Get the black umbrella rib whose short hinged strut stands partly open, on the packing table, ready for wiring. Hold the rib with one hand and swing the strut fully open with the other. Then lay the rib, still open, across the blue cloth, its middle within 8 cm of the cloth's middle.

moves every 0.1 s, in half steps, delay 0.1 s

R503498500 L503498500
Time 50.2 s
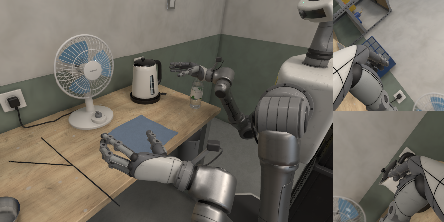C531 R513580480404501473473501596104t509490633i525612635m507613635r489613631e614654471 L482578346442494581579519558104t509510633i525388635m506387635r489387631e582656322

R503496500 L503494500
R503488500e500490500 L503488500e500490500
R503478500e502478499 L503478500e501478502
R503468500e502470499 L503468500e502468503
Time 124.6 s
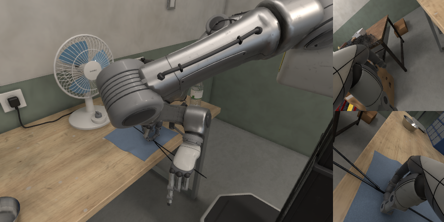C531 R489638417497600497428496430000t519546622i520559623m507548568r489546560e559534483 L514635354494598484534517593073t509510633i516388634m506453580r489457571e487542332

L513498508e494500522
L511498509e495500521
L508498504e497500512
L504498499500498500500
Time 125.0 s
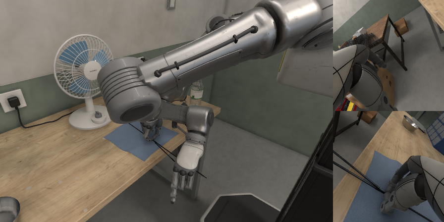C531 R490638417497600498428496430000t519546622i520559623m507548568r489546560e559534483 L517635356494599484533517593073t509510633i516388634m506453580r489457571e486543337

hold
hold
hold
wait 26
L505498504e499500513
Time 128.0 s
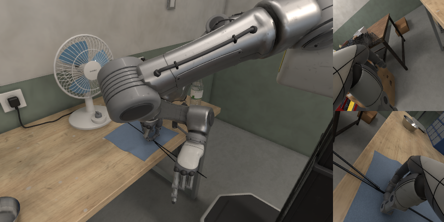C531 R490638417497600498428496430000t519546622i520559623m507548568r489546560e559534483 L517634356494599484532517593073t509510633i516388634m506453580r489457571e486543337

L509498506e495498521
L510498507e496500522
L510498507e496500522
L508498504
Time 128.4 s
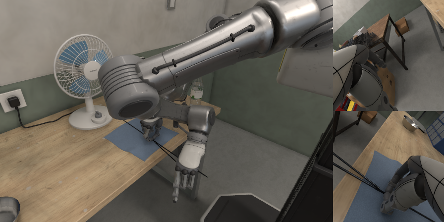C531 R490638417497600498428496430000t519546622i520559623m507548568r489546560e559534483 L518634357494599484532517593073t509510633i516388634m506453580r489457571e485542340

hold
hold
hold
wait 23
L493490490
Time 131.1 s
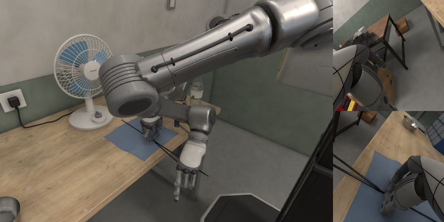C531 R489638417497600498428496430000t519546622i520559623m507548568r489546560e559534483 L519634357494599484532517593073t509510633i516388634m506453580r489457571e485542341

L482478481498502501500
L472458476497504502500
L467438475492506503500
R504498502 L464422477491510504500e483426490
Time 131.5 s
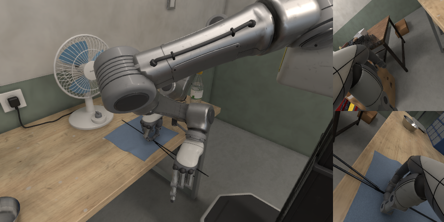C531 R489638417497600498428496430000t519546622i520559623m507548568r489546560e559534483 L515630354493598483533518592073t509510633i516388634m506453580r489457571e484537338

R504494502 L464416481489512505500e475410513
R503490500 L465416483486512505500e478410521
R503484500 L469422485486510505500e485418516
R504484499 L476440488491508504500e491434511
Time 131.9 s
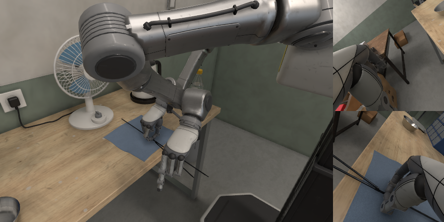C531 R490637417497600498429496430000t519546622i520559623m507548568r489546560e559533483 L506613349489597477540526588073t509510633i516388634m506453580r489457571e480519338

R504484499 L486460491492506503500e495458506
R503490500 L494480495
L500494500498500501500
L503498500
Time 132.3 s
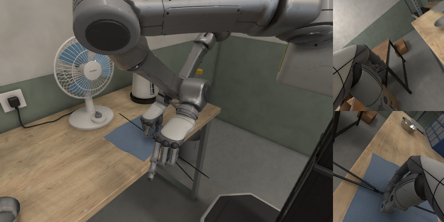C531 R490634417497600498428496430000t519546622i520559623m507548568r489546560e558531484 L502603347486595473544531585073t509510633i516388634m506453580r489457571e479509339

L503498500
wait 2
Rt501510495
Rt501510495
Rt501510495
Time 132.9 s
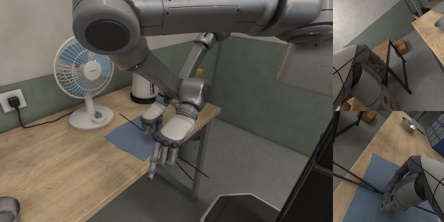C531 R490634417497600498429497430000t519546622i520559623m507548568r489546560e558531484 L502603347486595473543531585073t509510633i516388634m506453580r489457571e479509339

Rt501510495
Rt501510496
Rt501510496
Rt501510495
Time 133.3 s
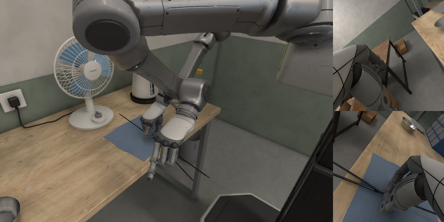C531 R490635417497600498429497430000t519546622i520559623m507548568r489546560e558531484 L502603347486595473543531585073t509510633i516388634m506453580r489457571e479509339

Rt501510495i501489494
Rt501510495
Rt501510495
Rt501511495
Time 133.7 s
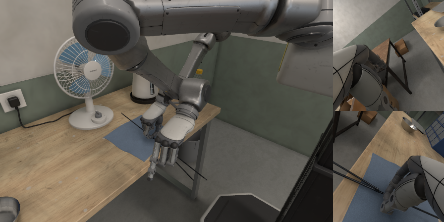C531 R490635417497600498429497430000t519546622i519559623m507548568r489546560e558531484 L502603347486595473543531585073t509510633i516388634m506453580r489457571e479509339

Rt501511495
Rt501511495
Rt501511495
Rt501511495
Rt500511495
Rt500511495
Rt500511495
Rt500511495
Rt500511495
Rt500511495
Rt500511495
Rt500511495
Rt500511495
Rt500511495
Rt500511495
Rt500511495
Rt500511495
Rt500511495
Rt500511495
Rt500511495
Rt500511495
Rt499511495
Rt499510495
Rt499510495
Rt499511496
Rt499511496
Rt499511495
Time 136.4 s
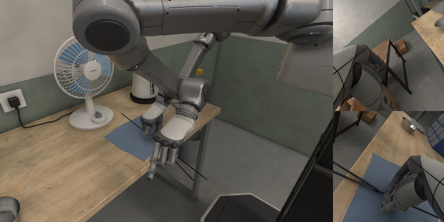C531 R490635417497600498429497430000t519546622i519559623m507548568r489546560e558531484 L502603347486595473543531585073t509510633i516388634m506453580r489457571e479509339

Rt499511495i502488494
Rt499511495
Rt499511495
Rt499511495
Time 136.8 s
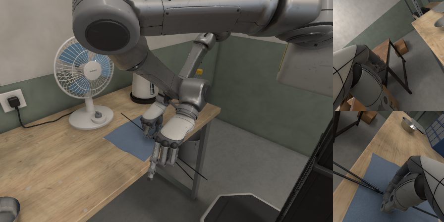C531 R490635417497600498429497430000t519546622i519559624m507548568r489546560e558531484 L502603347486595473543531585073t509510633i516388634m506453580r489457571e479509339

Rt499511495
Rt499511495
Rt499511495
Rt499511494
Rt499511495
Rt499511495
Rt499511495
Rt499511495
